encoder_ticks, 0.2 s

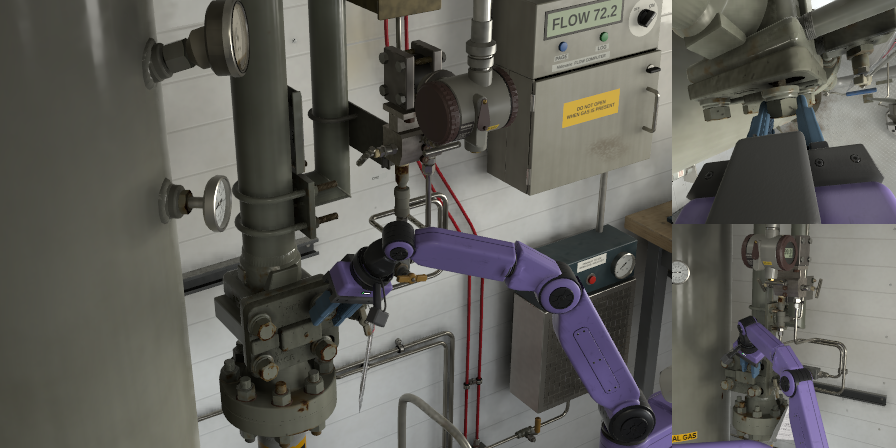R joints -50 31 23 51 -21 75 69, 581 193 1309, 59 -16 -79, -66 -67 -36, 31. Camera 150 1709 2285, 23 -86 -46, -97 -25 -3
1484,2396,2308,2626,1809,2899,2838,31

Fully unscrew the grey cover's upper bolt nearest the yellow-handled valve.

1494,2378,2337,2599,1795,2946,2822,21
